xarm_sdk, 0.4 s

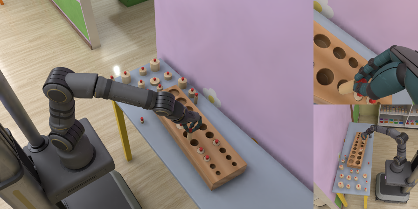R 448 -248 151, 0 1 -100, 96 -29 -1, 5, tips 13 29 104, 20 43 105, 6 49 105. Base. Camera 38 -693 939, 35 58 -74, 83 -55 -4
arm.set_servo_cartesian([447.9, -247.8, 150.5, -179.6, -0.5, 73.1])
arm.set_gripper_position(48)
arm.move_thumb(12.7, 29.2, 104.5)
arm.move_index(19.7, 43.3, 105.3)
arm.move_middle(5.7, 49.5, 105.2)
base.move(0.0, 0.0, 0.0)

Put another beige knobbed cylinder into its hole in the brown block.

arm.set_servo_cartesian([510.0, -354.9, 152.3, -179.9, -0.1, 59.4])
arm.set_gripper_position(2)
arm.move_thumb(12.7, 34.3, 103.0)
arm.move_index(19.1, 41.2, 104.5)
arm.move_middle(5.4, 45.5, 103.6)
base.move(-0.1, 0.1, 0.0)
